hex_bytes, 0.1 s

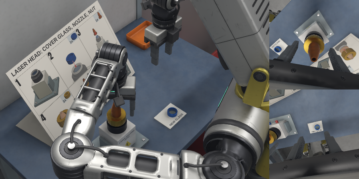R 77 798 887, 0 100 0, 67 0 74, 53. L -57 873 735, 0 100 0, -100 0 5, 80. Base. Camera 1039, 0 73 68, 100 0 0

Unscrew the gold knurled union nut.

8008008008008008008547FE80084C80080383B45D800800800
